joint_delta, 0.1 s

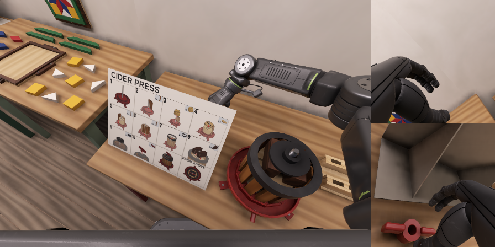R joints 83 34 -101 72 128 -71 -91, 518 -123 88, -1 0 -100, -47 88 0, 55, tips 13 6 105, 20 73 105, 6 73 105, -8 34 55, -18 33 50. L joints 108 105 -81 114 118 -43 -20, 447 407 420, 56 -26 -79, -71 33 -62, 36, tips 12 -15 105, 19 -63 106, 6 -63 106, -8 -34 56, -18 -33 50. Torso joints 684. Base. Head 0 54. Camera 126 2 584, 58 0 -82, 0 -100 0

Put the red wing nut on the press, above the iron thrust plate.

R476486502477491509479501t500500500i500500500m500500500r500500500l501500499 L500500500500501500500501t500500500m500500500r500500500l500500500 B500500500
